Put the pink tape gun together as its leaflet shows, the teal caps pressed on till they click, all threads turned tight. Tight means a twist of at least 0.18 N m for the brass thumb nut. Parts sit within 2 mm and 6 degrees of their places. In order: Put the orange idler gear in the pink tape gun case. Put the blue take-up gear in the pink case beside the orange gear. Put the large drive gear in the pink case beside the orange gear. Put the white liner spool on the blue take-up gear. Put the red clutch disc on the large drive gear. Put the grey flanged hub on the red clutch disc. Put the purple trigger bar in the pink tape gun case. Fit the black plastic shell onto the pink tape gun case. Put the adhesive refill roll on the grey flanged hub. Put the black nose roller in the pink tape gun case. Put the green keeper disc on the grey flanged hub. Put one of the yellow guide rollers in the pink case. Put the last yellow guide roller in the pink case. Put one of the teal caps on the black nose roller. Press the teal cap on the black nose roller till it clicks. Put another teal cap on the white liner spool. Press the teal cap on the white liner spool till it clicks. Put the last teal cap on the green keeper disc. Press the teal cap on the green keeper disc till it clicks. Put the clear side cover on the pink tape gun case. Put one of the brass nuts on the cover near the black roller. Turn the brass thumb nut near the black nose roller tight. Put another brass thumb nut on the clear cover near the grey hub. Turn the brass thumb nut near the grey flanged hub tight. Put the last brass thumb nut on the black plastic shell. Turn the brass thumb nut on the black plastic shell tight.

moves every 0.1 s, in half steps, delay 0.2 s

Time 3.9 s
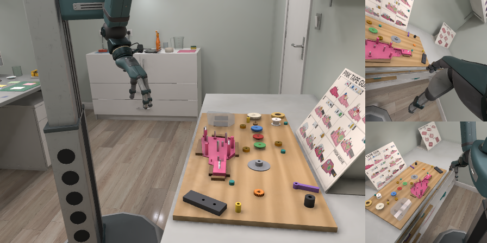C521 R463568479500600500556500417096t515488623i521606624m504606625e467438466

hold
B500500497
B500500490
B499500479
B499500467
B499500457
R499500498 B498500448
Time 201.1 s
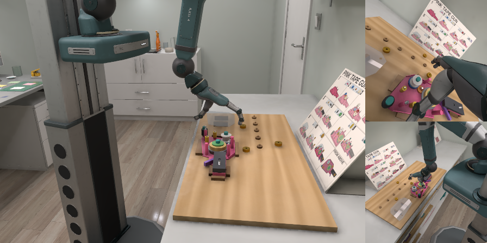C521 R528598500503600507595499470096t515465607i521630608m504627610e506458500

R511510570509492496500t500504503i500497501m500498501
R516512594512490497500i500496503m500497503
R518514607514488496500t500499500m500495504
R517514611515488495500i500496503m500495504
R516514612516488497500t500502502i500498502m500496503
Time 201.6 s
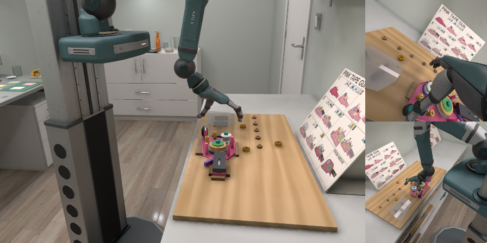C521 R531600516505599514597499475096t516470612i521621614m504624614e508461510

R517514611515490499500t500503502
R517514611515490499500t500503502
R517514611517492499500t499500500i500498501
R513516598515494499500t500502501i500499500
R509522571511494499500
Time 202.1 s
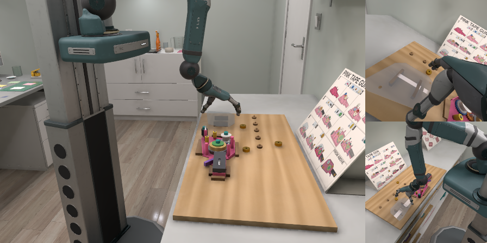C521 R536604546505596528599499485096t515474615i521618617m504619618e509466531

R505522542506496499500i500501499
R502512519
hold
hold
hold
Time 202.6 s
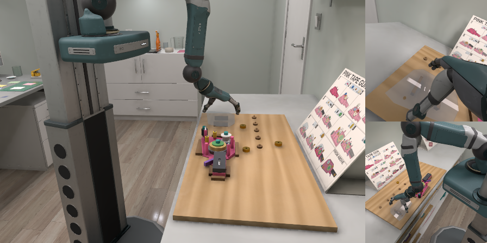C521 R538608559504594534599500488096t515476616i521618617m504619618e508472542

R500516500
R499530498
R499534498
R501528497
R500516500
hold
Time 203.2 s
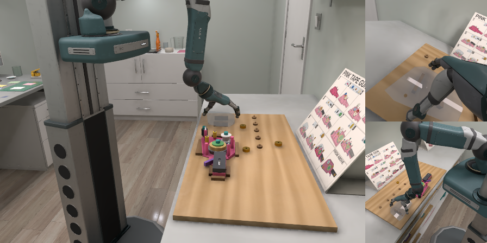C521 R537613559504594534599500488096t515476616i521618617m504619618e509477542

hold
hold
Rt500505503i500495503m500494503
hold
Ri500495503m500495503
Rt500499500i500501500m500496503
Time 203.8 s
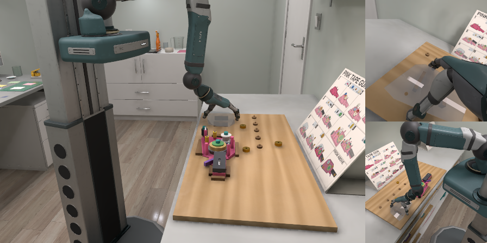C521 R537615559504594534599500488096t515478617i521616618m504616620e510479542

Rt500497499m500496503
Rt500498498m500495503
Rm500495502
Rm500494502
Rm500494501
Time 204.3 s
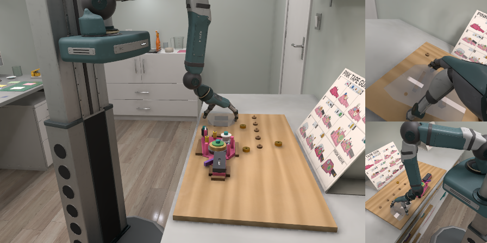C521 R538615559504594534599500488096t515477617i521616619m504610624e510479542

hold
Ri500498501m500499500
Rt500506503i500494503m500498501
Rt500512505i500490504m500495501
R500500500t500516506i500488504m500493501
R501500502496496500500m500492501
